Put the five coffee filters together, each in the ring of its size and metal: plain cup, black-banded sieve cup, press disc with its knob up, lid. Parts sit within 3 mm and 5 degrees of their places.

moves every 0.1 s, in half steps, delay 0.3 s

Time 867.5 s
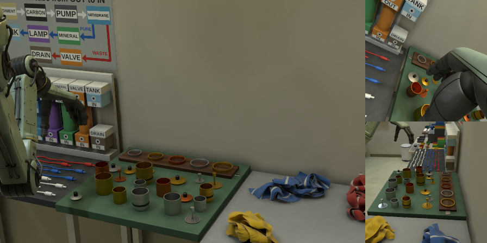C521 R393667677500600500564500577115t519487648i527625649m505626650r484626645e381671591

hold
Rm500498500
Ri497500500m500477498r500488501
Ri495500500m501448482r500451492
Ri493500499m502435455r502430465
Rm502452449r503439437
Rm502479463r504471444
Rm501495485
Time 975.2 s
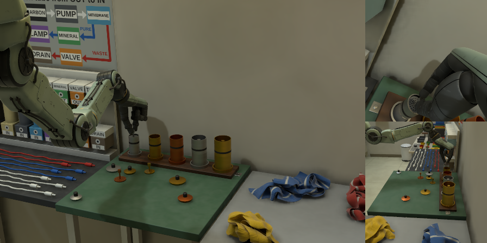C521 R446696740504600504557495582000t520541648i523566650m508554575r486552568e411652627

R500502500
hold
hold
R500502500t501506498i500494498
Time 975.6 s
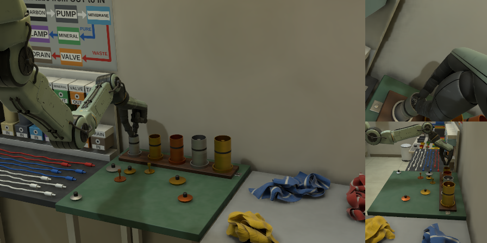C521 R446698740504600505557494582000t520541648i523566650m508554575r486552568e411652627

Rt499500500i500499500
Rt500499500i500501500
hold
R500498500t500499500i500501500
R499494498t501499500i500501500
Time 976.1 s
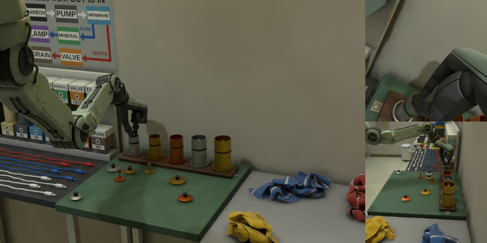C521 R446698740504600505557494582002t520539648i522567651m508554575r486552568e411652627

R499486498t501495500i500505500m500500501r500500501
R500482496t500492500i498511499m500500502r500498505
R497480484500498500500t499490500i498513499m500499508r500499506
R492484469500496500500t499494500i498510500m500499506r500499506
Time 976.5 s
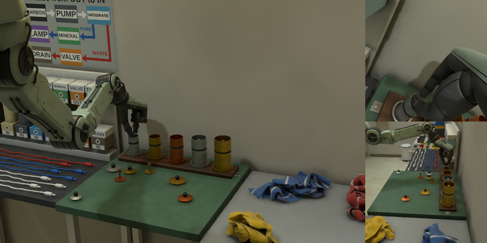C521 R446697740504600505557494582005t520537649i522569651m508554575r486552568e411653626

R487498446498494501500t499498500m500499509r501499506
R483514428498492501500t500501500m500500506r501498505
R480522416498492501500t500502500m500500506r501498504
R480524412498492501500
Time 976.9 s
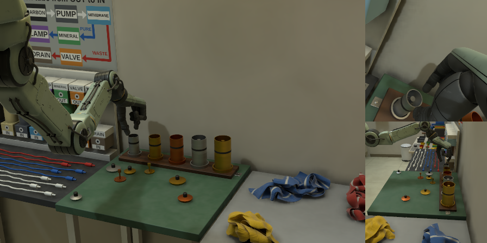C521 R444694733504600505555494583019t520529648i520582650m508552583r486550575e410658621

R479526410499490503500m500500502r500499502
R479528410497490504500
R482530416496490502500
R482532426498492501500
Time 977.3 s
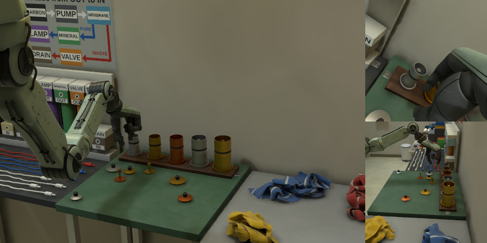C521 R440699714503600505549494587018t520530648i520582650m508552589r487548579e406670603

R487536444498494501500
R491534462498494501500
R497526479
R498520492
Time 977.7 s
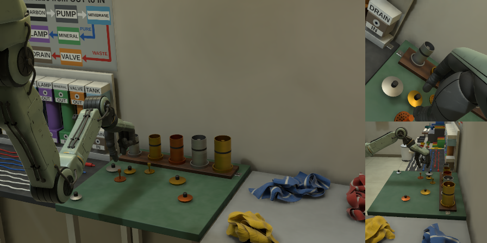C521 R436706698502600505544495590017t520531648i520582650m508552589r487548580e403677587

R499510498
hold
hold
R503512496t500503500i500495500
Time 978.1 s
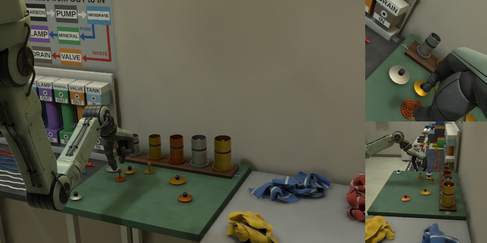C521 R435710695502600504542495591017t520531648i520582650m508552589r487548580e402678584

R505522496t500504500i501494500
R503524496t500504500i501494500
R502518499t500504500i501494500
R500514500t499504500i500494500
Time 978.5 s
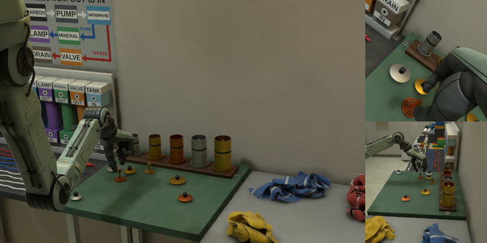C521 R436713694502600504542496591014t520533648i521579650m508552589r487548580e402678583

Ri500494500
R501502502t500504500i501494500
Rt500504500i501494500
R500500500t501504500i501494500
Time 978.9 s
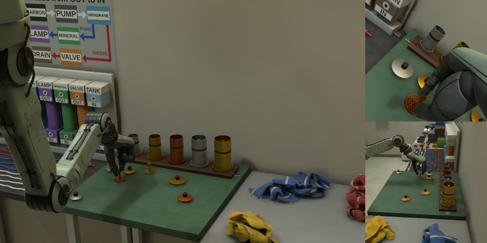C521 R436716694502600504542496591005t519537649i521572651m508552589r487548580e402679582

Rt500499500
Rt501504499i501494498m500500499r500501499
Rt501510497i501490496m500500496r500500497
Rt501515496i501488495r500500496
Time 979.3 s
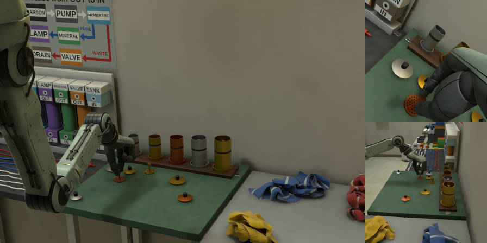C521 R436716694502600504542496591001t519539649i522567651m508552589r487548580e402679582

R500498500t501514496m500500496
R500488500t501514496i502488495m500500496r500500496
R503474501m500500496
R515456508m500500496r500500497
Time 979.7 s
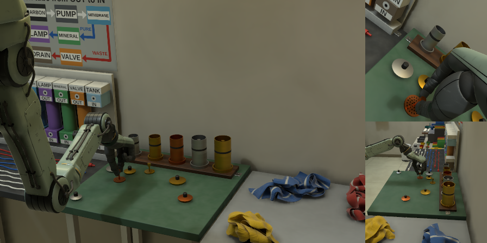C521 R436716694502600504542496591000t519540648i522566650m508552585r487548576e402679582

R529442515i502487496m500500496r500501497
R551436527
R568440536498500501500m500500497r500501497
R577446541
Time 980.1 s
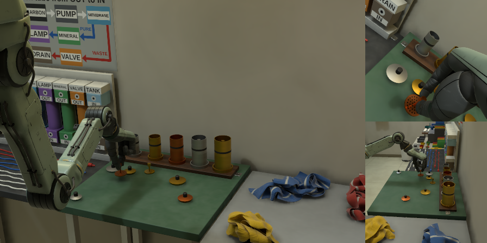C521 R439707696502600504542495591000t519541648i522566650m508552580r487548573e404677586

R580452542m500501498r500501497
R580454542
R582454541
R582454543m500501499r499502499
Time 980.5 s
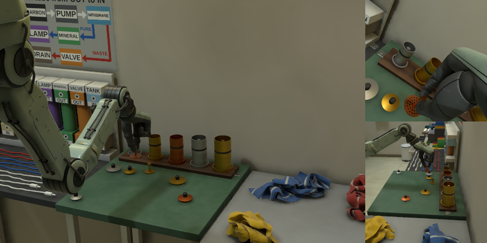C521 R455695704501600503542497591000t519541648i522566651m508553577r487550569e414670600

R581456543
R574464540
R570476535
R553498528
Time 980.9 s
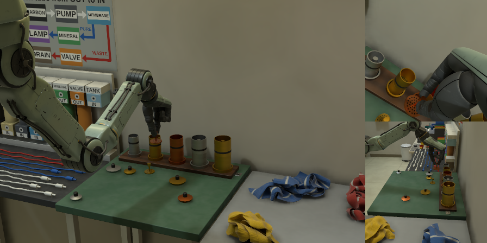C521 R474685714501600503542497591000t519541648i522566651m508554576r486552567e426659613

R536516520
R519524511
R506518504
R499512498
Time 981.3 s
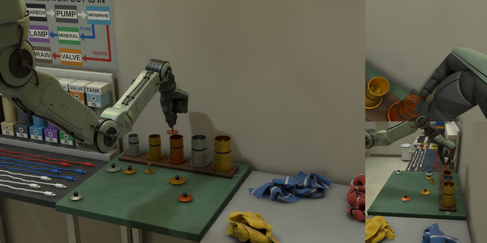C521 R486684720501600503542497591000t519541648i522566651m508554576r486552567e433651619

R499504498
hold
hold
R502502504
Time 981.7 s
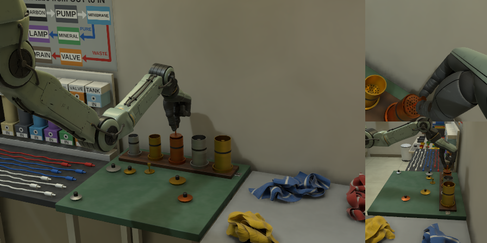C521 R487686721502600503542496591000t519541648i522566651m508554576r486552567e433651619

R503504505
R502504504
R500506500
R500506500
R500506500
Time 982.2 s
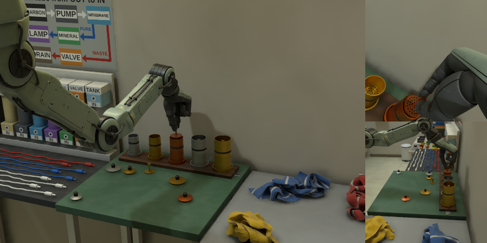C521 R487687722502600503542496591000t519541648i522566651m508554576r486552567e434650619

R500504500
hold
hold
hold
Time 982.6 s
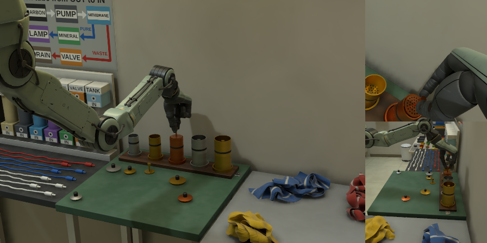C521 R487688722502600503542496591000t519541648i522566651m508554576r486552567e433651619

R499506498502500499500
R499516498504500498500
R499522498
R499520498503500501500
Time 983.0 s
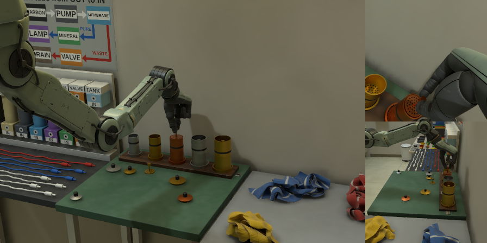C521 R487689722502600504542496591000t519541648i522566651m508554576r486552567e433651619

R499516498503500501500
R500510500
hold
hold
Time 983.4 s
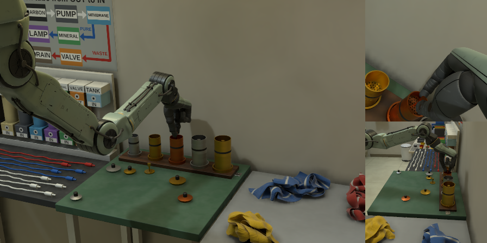C521 R487693721502600506542494591000t519541648i522566651m508554576r486552567e432653617

hold
R500500500t501507498i501493498
Rt499500500i500499500
Rt500499500i500501500
Rt500499500
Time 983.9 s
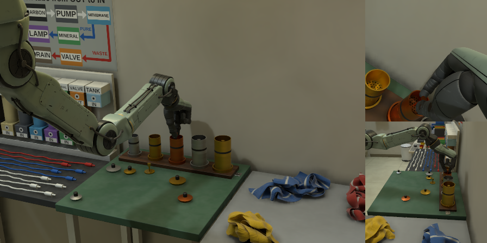C521 R487694721502600506542494590000t519541648i522566651m508554576r486552567e432653617

Rt500499500i500501500
R499496498i500501500
R499486498t500495499i499505499m500500501r500500501
R497480499t501492500i499511499m500501504r500498505
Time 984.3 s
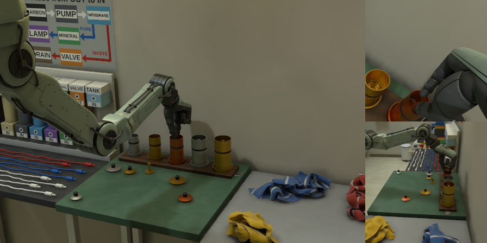C521 R487694721502600506542494590003t519539649i522568651m508554576r486552567e432653617

R488476494t501490500i498513499m500498508r500499506
R473480486m500498509r500499506
R453498476t500497500m500499507r501499506
R436518469497500499500t500501500m500500503r501498505
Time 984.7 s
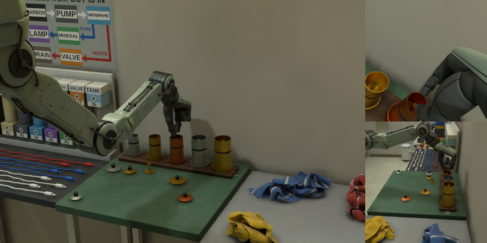C521 R486690721502600506542493590015t519532648i521577650m508554580r486550572e432653617

R428536466m500500503r501498505
R427548464496500502500r500499503
R436558468m500500503
R449562476
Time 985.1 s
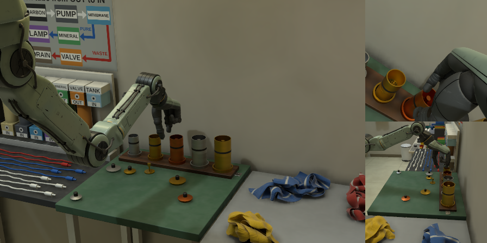C521 R473693714503600506542494590019t519530648i520582650m508553587r487549578e423662610

R466560485498500501500
R482552491
R494536496
R497522499
